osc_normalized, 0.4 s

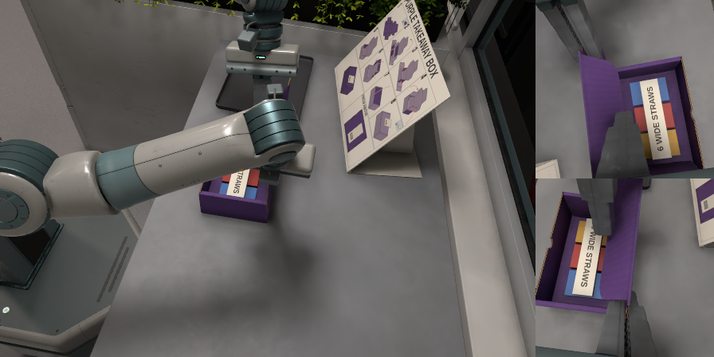R 695 -31 955, 0 44 -90, 100 0 0, 2. L 657 54 991, 10 -31 -95, -99 -1 -10, 0. Base. Camera 721 -516 1565, -4 61 -79, 98 16 7

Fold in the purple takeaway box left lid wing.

[0.002, -0.001, -0.002, 0.000, 0.000, 0.000, 1.00, -0.062, 0.038, 0.011, 0.000, 0.000, 0.000, 0.99, 0.000, 0.000, 0.000]
